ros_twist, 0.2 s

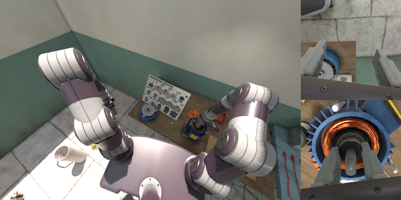R 386 -265 181, 1 0 -100, -66 75 -1, 37. L 269 378 297, 1 0 -100, 47 88 0, 80. Base. Camera 11 21 914, 55 16 -82, 27 -96 0

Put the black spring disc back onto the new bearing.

right_twist: {linear: {x: -0.006, y: 0.001, z: -0.004}, angular: {x: 0.00, y: 0.00, z: 0.00}}
right_gripper: {position: 0.052}
left_twist: {linear: {x: -0.002, y: 0.001, z: 0.000}, angular: {x: 0.00, y: 0.00, z: 0.00}}
left_gripper: {position: 0.080}
cmd_vel: {linear: {x: 0.000, y: 0.000}, angular: {z: 0.00}}
